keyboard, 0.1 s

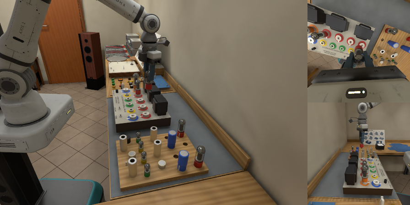R -14 277 754, 0 100 -1, 61 -1 -79, 29. Base. Camera 532, 1 48 88, 100 -3 0

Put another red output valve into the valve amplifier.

> a10 f5 w21 e1 x28
